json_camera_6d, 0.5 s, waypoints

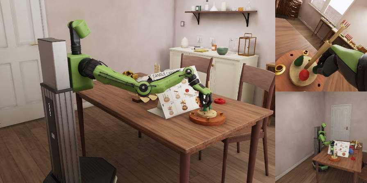R 411 82 1615, 8 96 25, 78 10 -61, 9, tips 15 33 124, 23 56 125, 6 58 125, -10 43 56. Base. Camera 672, -2 -95 -30
{"arm": {"position": [0.411, 0.082, 1.615], "rotation": [0.615, -0.245, 0.749, 0.784, 0.097, -0.613], "gripper": 0.009, "thumb": [0.015, 0.033, 0.124], "index": [0.023, 0.056, 0.125], "middle": [0.006, 0.058, 0.125], "ring": [-0.010, 0.043, 0.056]}, "base": [0.000, 0.000, 0.000]}

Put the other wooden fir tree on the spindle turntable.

{"arm": {"position": [0.412, 0.093, 1.618], "rotation": [0.607, -0.245, 0.756, 0.791, 0.093, -0.605], "gripper": 0.000, "thumb": [0.016, 0.042, 0.121], "index": [0.022, 0.052, 0.124], "middle": [0.006, 0.053, 0.123], "ring": [-0.010, 0.043, 0.056]}, "base": [0.000, 0.000, 0.001]}
